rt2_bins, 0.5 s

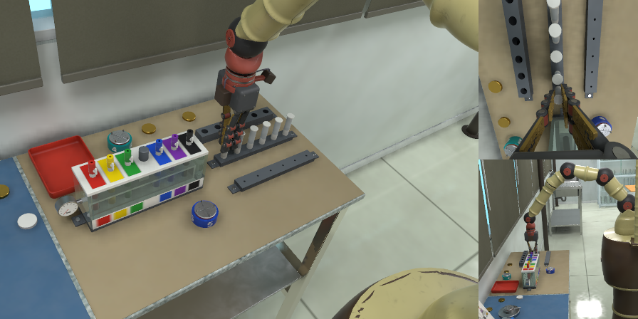R 681 19 69, 0 0 -100, -99 -16 0, 14. Camera 0 447 782, 59 -41 -69, -43 -89 16

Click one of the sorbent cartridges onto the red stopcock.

0 128 128 171 128 128 128 240
